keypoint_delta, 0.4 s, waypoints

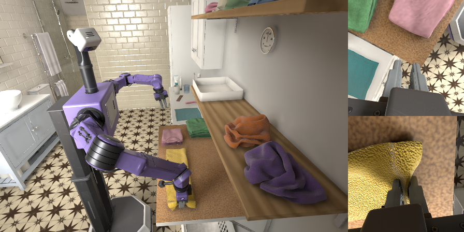R 9 769 556, 0 100 8, 6 8 -100, 15. L -93 575 1225, 21 98 -3, -93 19 -32, 17. Base. Camera 1647, -2 47 88, 100 3 0

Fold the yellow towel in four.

R500461512499502480497498495 L501500499499500500499500500 B500500500
